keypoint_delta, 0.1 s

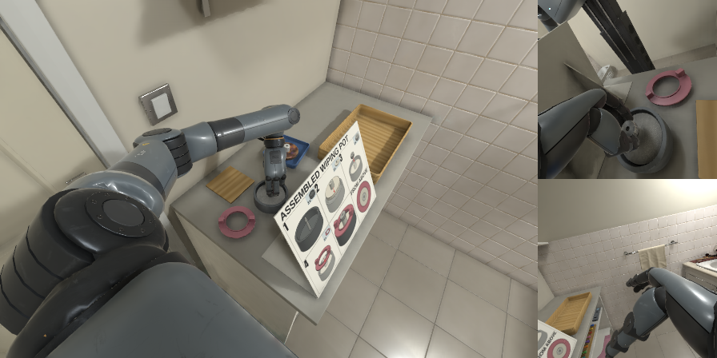R 499 316 86, -24 61 76, 89 -18 42, 96, tips 17 -13 122, 29 106 123, 6 107 125, -18 107 121. L 7 619 500, 0 100 1, -11 -1 99, 27, tips 17 -25 124, 25 -69 125, 6 -68 125, -14 -43 56. Base. Head 38 49. Camera 695, 0 76 65, 100 0 0

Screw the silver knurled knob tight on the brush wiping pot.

R500500500 L501500500492500503509500497t500502499i500498499m500499500r500500500 B500500500
